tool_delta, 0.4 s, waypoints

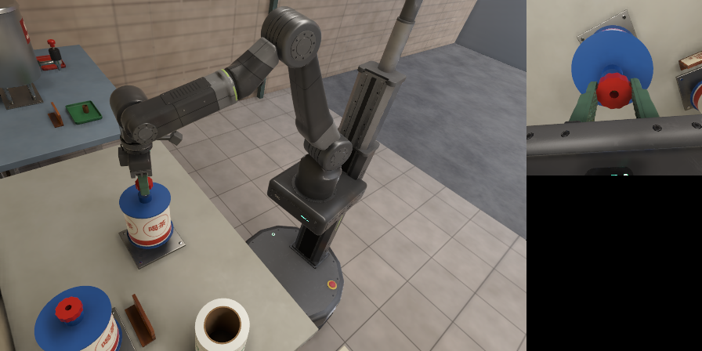R -225 607 587, 0 100 -1, 31 -1 -95, 40. Base. Camera 855, 9 67 73, 99 -14 0

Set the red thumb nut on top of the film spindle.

R496496504501500498490
